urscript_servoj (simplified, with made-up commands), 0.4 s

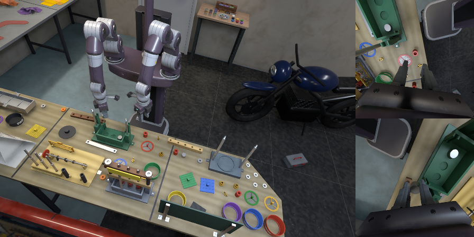R joints -12 30 27 107 6 17 59, 387 -123 117, -2 4 -100, 80 60 0, 27. L joints -10 16 28 111 -1 25 77, 382 123 189, 0 2 -100, -91 41 1, 36. Torso joints 716. Base. Camera 1108 394 1132, -64 -7 -77, -26 96 13
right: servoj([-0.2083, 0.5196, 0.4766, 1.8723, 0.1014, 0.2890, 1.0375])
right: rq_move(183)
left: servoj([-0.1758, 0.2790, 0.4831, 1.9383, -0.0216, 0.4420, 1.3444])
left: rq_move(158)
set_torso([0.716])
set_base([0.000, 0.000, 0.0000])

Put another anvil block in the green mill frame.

right: servoj([-0.3171, 0.7236, 0.3950, 1.6467, -0.0095, 0.3682, 1.5251])
right: rq_move(255)
left: servoj([-0.1771, 0.2798, 0.4828, 1.9372, -0.0209, 0.4423, 1.3452])
